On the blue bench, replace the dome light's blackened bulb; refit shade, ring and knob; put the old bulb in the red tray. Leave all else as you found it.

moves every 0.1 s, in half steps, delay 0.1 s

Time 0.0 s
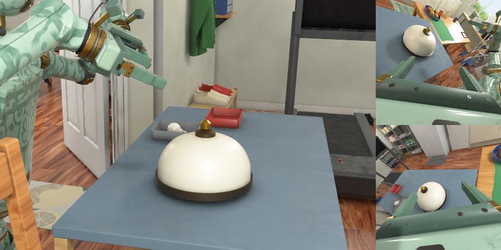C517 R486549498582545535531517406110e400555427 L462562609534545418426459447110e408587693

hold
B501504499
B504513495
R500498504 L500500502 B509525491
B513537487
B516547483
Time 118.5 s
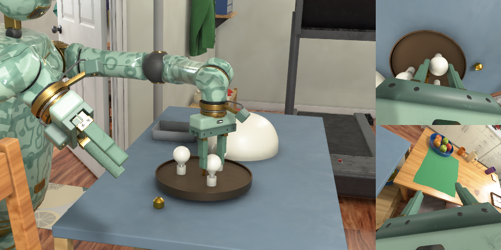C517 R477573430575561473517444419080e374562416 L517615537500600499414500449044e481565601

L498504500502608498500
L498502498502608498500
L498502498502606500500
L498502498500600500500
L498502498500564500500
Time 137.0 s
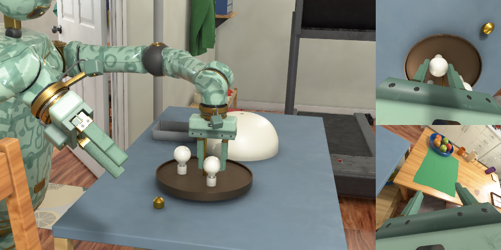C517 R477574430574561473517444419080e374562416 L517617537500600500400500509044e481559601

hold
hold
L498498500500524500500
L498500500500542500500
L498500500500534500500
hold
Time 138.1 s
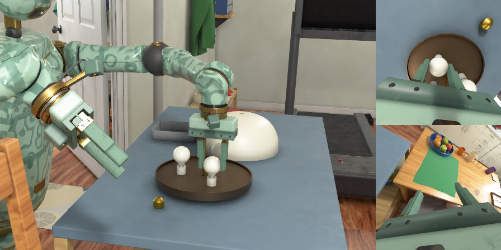C517 R477574430575561473517444419080e374562416 L517617537500600500405500531044e481559601

L500500500
hold
hold
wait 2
L500500500500502500517
hold
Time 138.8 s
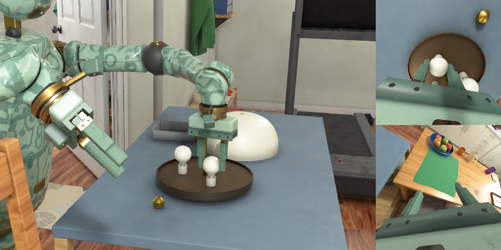C517 R477573430575561473517444419080e374562416 L517617537500600500408500540044e481559601

hold
hold
L498484500
L498458500
L490432502
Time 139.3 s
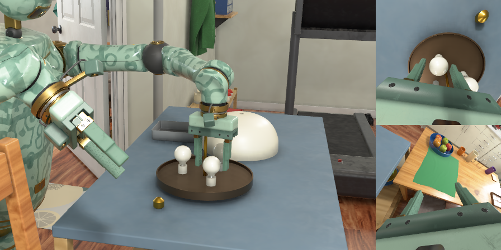C517 R477574430574561473517444419080e374562416 L517615537500600500409500541061e481558601

L479412505
L467406509
L455412509e494454523
L453428510
L461448508
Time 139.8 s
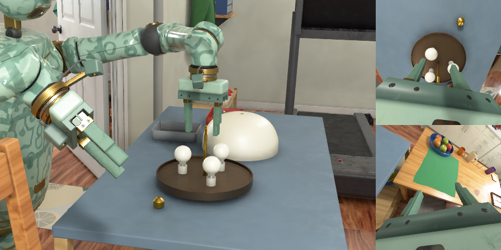C517 R477574430575561473517444419080e374562416 L509593539501600499409501541061e480545605

L472468504
L486486502
hold
hold
B500501500
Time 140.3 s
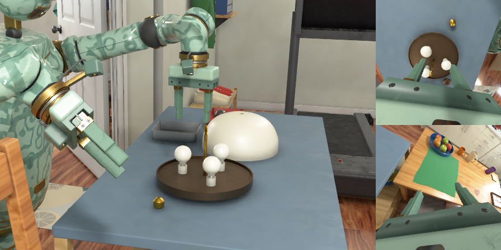C517 R477574430575561473517444419080e374562416 L505587540500600500409500541061e479541607

B500507500
B501519500
B501532500
B501544500
B501553500
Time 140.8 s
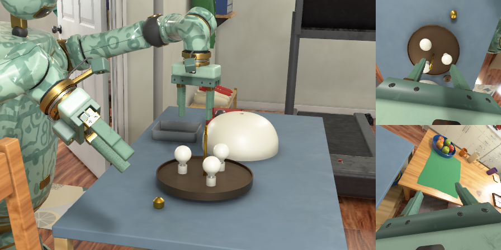C517 R479574439575561473517444419080e375562423 L507587549500600500409500541061e480541614

B502559500
B502562500
B502562500
B501559500
B501552500
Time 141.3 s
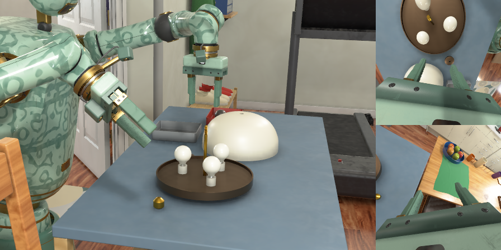C517 R485573471575561473517444419080e382562454 L513587581500600500409500541061e487541645

B501543500
B501532500
B501519500
hold
hold
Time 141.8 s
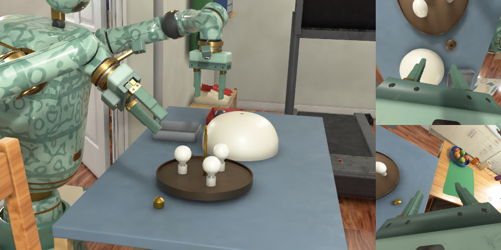C517 R489573489574561473517444419080e386562474 L517587599500600499409500541061e491541665

hold
hold
hold
hold
hold
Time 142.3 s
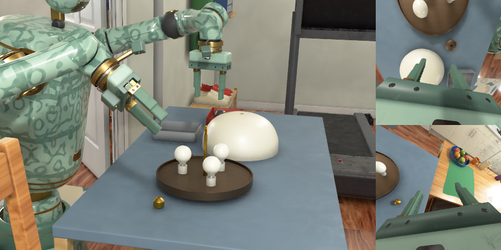C517 R489573488575561473517444419080e386562474 L517587598500600500409500541061e491541665

R508508525499498506500 L516496524
R521520553498494514500 L534492549500500500505
R533528578495490521500 L552492573
R537536589496488525500 L560494584500502500503
R539538595496488527500 L563498587
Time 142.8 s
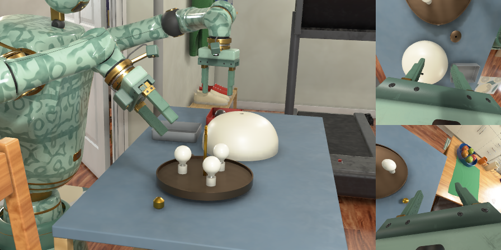C517 R494578500568569475527445421080e395557474 L525586609500600500409500541069e491540671

R540538597498486529500e610442527 L563506589500502500503
R538538599498484529500e607450534 L563516589
R538536597498484527500e609462545 L563526587502500498503
R538536597500484526500 L560538582502500498500
R538536597500484526500 L557550578500502500503
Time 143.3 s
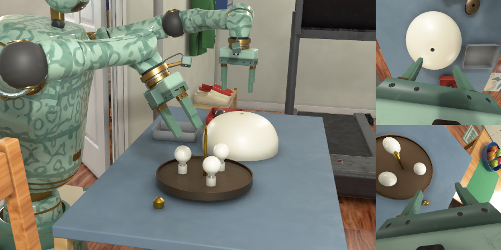C517 R504589526551584481551453428080e425544482 L542590633500600500409500542075e490542683

R538536597502484524500 L552558575
R538536599502484524500 L550564571
R538536597502482524500 L545564564502500498500
R538536597504482524500 L537562553
R538534597506482523500 L524554535
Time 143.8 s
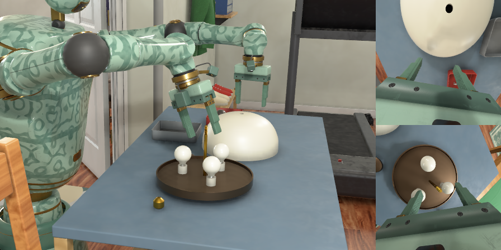C517 R515599553532594488571468437080e450541501 L555607652499600500410500543078e492551688

R538534597506482523500 L513544518500500500503
R537534595506482523500 L505524507
R537534595505482521500
R537532593507482521500 L500498500502500498500
R536528587507484519500
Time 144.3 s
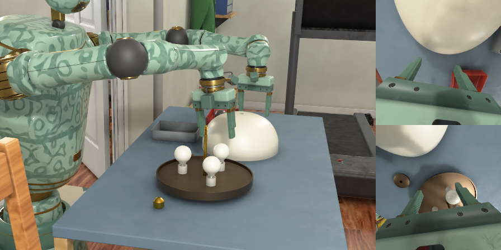C517 R525609579511599495585488449080e468547527 L558615656499600500410500543081e493557687

R529522568506486515500
R520516547506490509500
R510508523
hold
R502498498
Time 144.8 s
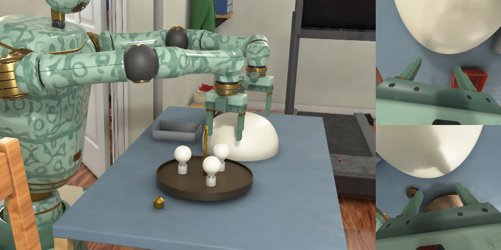C517 R530614593500600500590500456080e473554550 L558615656500600500410500543081e492557687

R502498498500500500500 L498498500
hold
hold
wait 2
R498498500
L498510498
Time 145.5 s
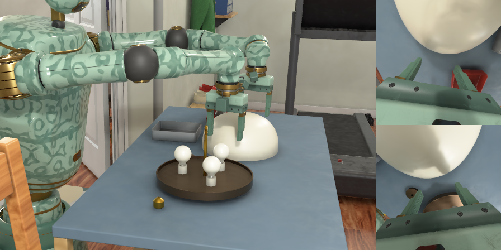C517 R530614593500600500590500456080e473554550 L558615656500600500410500543081e492557687

L499528496
R500512502 L499544496
R505536507 L499552496
R506554511 L497550494
R504560510 L494542491
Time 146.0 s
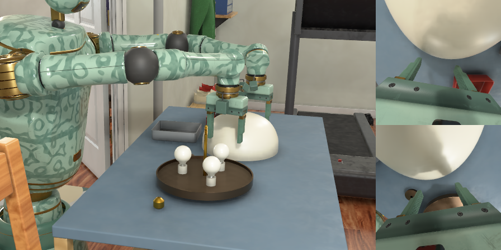C517 R531617593500600500590500456080e473556551 L558623655500600500410500543081e493561687

R504550510 L492528489
R506530515 L492512487
R507510519 L492500487
R507500517 L492498489
R506498515 L492498485
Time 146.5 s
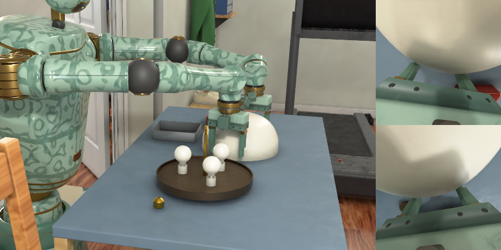C517 R532628597499600499590501456081e473563557 L557630652500600501410500543081e493565686

hold
hold
R504498514503504495500
hold
hold
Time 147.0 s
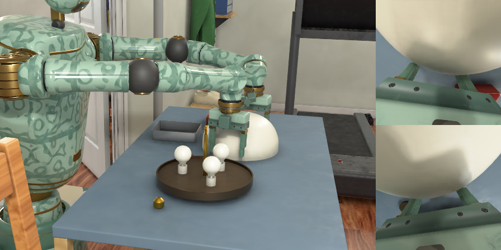C517 R533628597499600498591501458081e473563559 L557630652501600502409500542081e493565686

R504484514504502497500 L491484483
R504466514504500497500 L491466483494502503500
R504444512 L489444483
R500428512 L487428484
R502414512 L489416483
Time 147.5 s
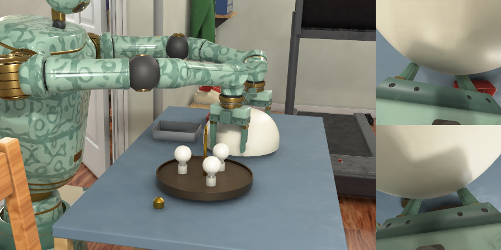C517 R533623597498600498591501459081e473560560 L557624653501600503409500542081e493561687

R502408512 L489408482
R502404510 L487404480
R499404504504500497500 L484404476
R495408493 L478408465494502503500
R490414477506498497500 L470414450494500503500
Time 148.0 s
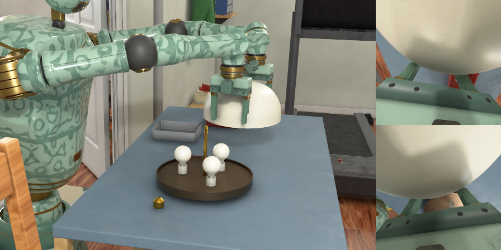C517 R533600596499600498591500460081e471548561 L557602652502600503409500542081e492549685

R483426458506496497500 L461426433493498505500
R477440445506496499500 L453440420493498505500
R474454437504494499500 L450456413494496503500
R473464431504494499500 L447466407494496503500e498488472
R473474429506494499500 L444476406494496503500e501498469
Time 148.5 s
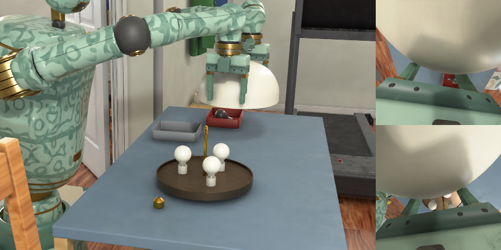C517 R528584582500600498593500464081e468536545 L550586639501600503407500537081e490539679

R470482428506494499500 L444482404492496503500e501494465
R470488428504494499500 L444488404492496503500e498494464
R470490428504492499500 L444490404492494503500e500502460
R470492428506492499500 L442492404494494503500
R471494430506492501500 L444494404494496501500
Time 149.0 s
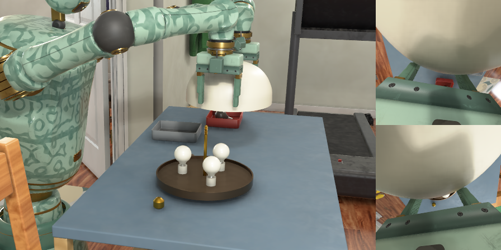C517 R521581559500600498596499471081e460532522 L538583618501600503404500529081e490538670

R471494430504492501500 L444496404492496501497
R469496430504494501500 L444498406492496501500
R469504432504494501500 L445506408492494501500
R471516434506492499500 L447518409494494501500
R475534443506494501500 L454536416494496501500
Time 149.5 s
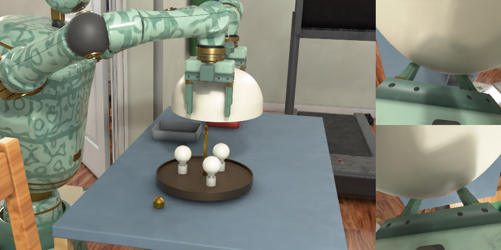C517 R514582537500600498598499479081e450532506 L527584596500600503402500522081e489539656

R479552455504496501500 L460552427494498501500
R484566474504496501500 L469566444
R488574490 L477574459492500499500
R492574503 L483576472
R496570511 L489570482
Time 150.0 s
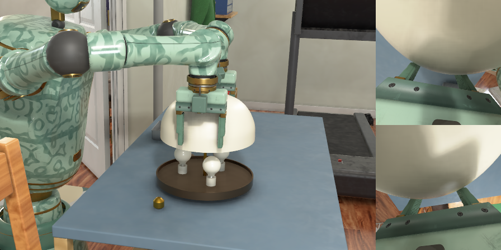C517 R510598522500600498599499483081e444541495 L520600582500600503402499517081e489548647

R496554515 L490554485494502501500
R497536517 L492536487
R497516517 L492516487
R499502516
hold
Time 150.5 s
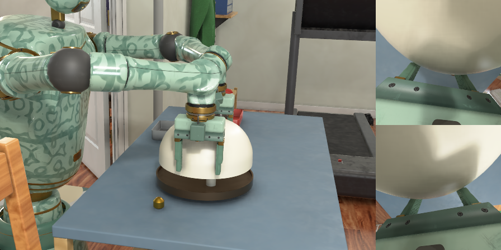C517 R509612522500600498599500483081e444548493 L519614582499600503402499518080e490557647

hold
R497502517 L492502485
R497510517 L490510485
R497514517 L490514485
R499512516 L492512487
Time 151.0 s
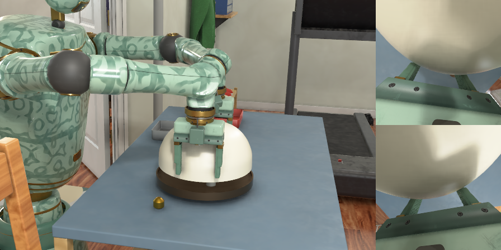C517 R509614522500600498599500483081e444549493 L519616582500600503402499518080e490558647

R499504516 L492504487
hold
R499494516
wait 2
R499506516 L494506487
R499518516 L494518487e500524500
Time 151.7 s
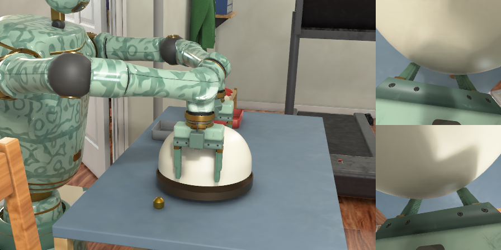C517 R509616522500600498599500483081e444550493 L518618582500600503402499518080e491559647

R499520516 L494520487
R499512516506498499500 L494512487
R499508516 L492508487
R499506516 L492506487
R499502516 L494502487
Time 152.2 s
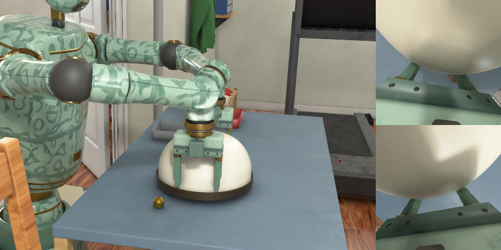C517 R509622522500600498599500483081e445553493 L518623582500600502402499518080e491563647

hold
hold
R497500507 L495500497
R495500495 L497498509
R494500487 L499498516
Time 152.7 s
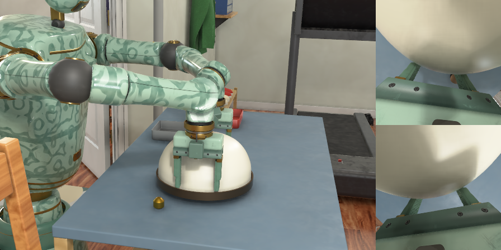C517 R509622521500600499599500484080e445553493 L518624582500600501402499518079e491564648

R493492483 L503494520
R492470487 L502474514498500498500
R487446492500494500486 L498452511494498499500
R461446494500480500500 L484442515479492497500
R432462493500466500475 L471448523463486498500
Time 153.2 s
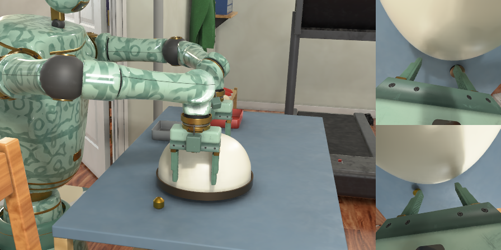C517 R506615518500600500599500488066e441551490 L518617585501600496401501517078e492561654

R416498493500458500500 L462474530449482498500
R416528495500456502496 L459500533441480499500e492594643
R439542498500468502500 L457512533437480500500
R463540498500482502500 L457516535436480502497
R484524501500492500500 L455520536434482506500
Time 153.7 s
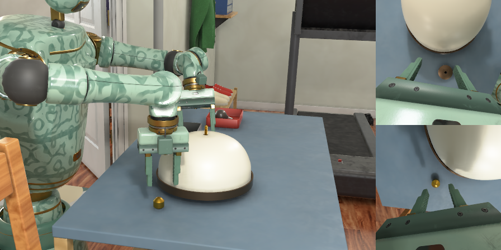C517 R488619516500600500598500520050e427551482 L508613593508586449400508497078e491577688

L457524535438484508500
R498500500 L468528527456488505500
L480532515474494504500
L491522506488498502500
R500500500
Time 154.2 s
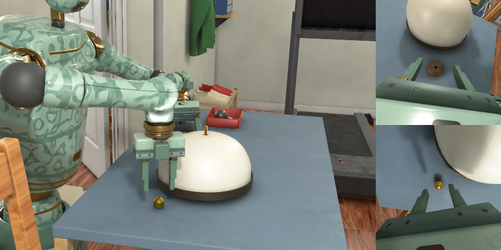C517 R486621516500600500598500522050e425553481 L500620600513560421401500484075e473599711

hold
hold
L500500500
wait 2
L501514492500500500497
L505528483500500500495
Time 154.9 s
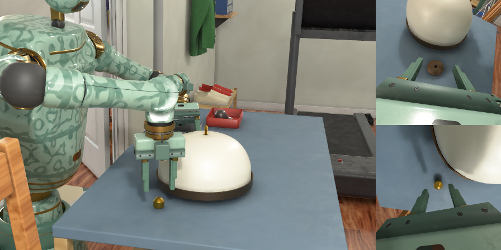C517 R486621516500600500598500522050e425553481 L500621600513559420401500484075e472600712

L505534481
L504532485
L503528491
L501522496
L500512498
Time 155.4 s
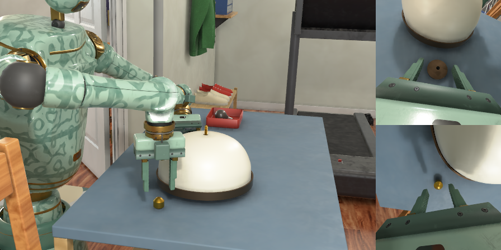C517 R486621516500600500598500522050e425553481 L501629596513559420401500484070e472605708

hold
hold
L498500500500500500477
hold
hold
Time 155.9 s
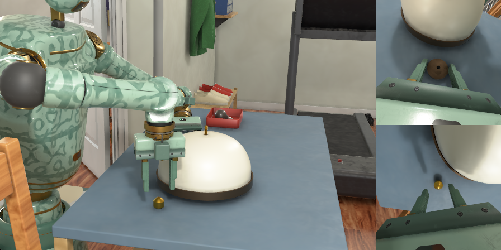C517 R486621516500600500598500522050e425553481 L501630596513559420401500484050e471605708

hold
hold
L500498500500500500496
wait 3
L500472500
L499446496
L500426488500498500500
L502418477500496500500
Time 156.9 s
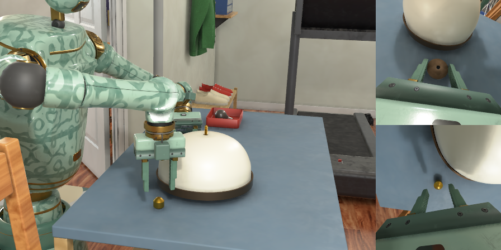C517 R486621516500600500598500522050e425553481 L502625595513559420401500484050e473603707

L506414465500494500500
L509414452500494500500
L511416440500492500500
L512418433500490500500
L513418431500488500500
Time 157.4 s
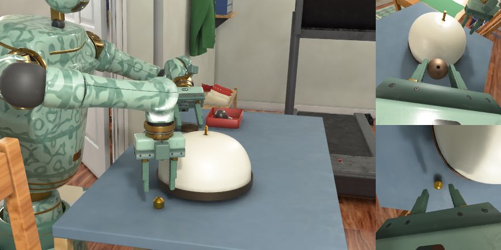C517 R486621516500600500598500522050e425553481 L504603585517560421402500479050e484594695

L513422431500488498500
L513438431500488498500
L514460433498490498500
L512490447498494500500
L509514466
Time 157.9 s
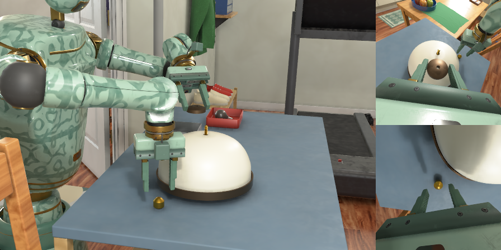C517 R486621516500600500598500522050e425553481 L508586566525560424405500469050e492582674

L504518485
hold
hold
hold
hold
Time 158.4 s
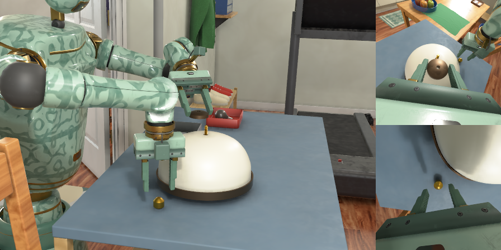C517 R486621516500600500598500522050e425553481 L509588561526559424405500468050e492583670

L507498481
L514496463
L515496453
L515498455500498498500
L511506468
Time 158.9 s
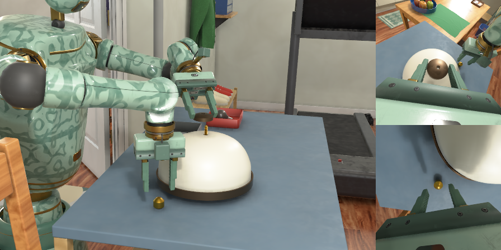C517 R486621516500600500598500522050e425553481 L512588554525560424405499468050e492582664

L505512483
L503510493
hold
hold
hold
hold
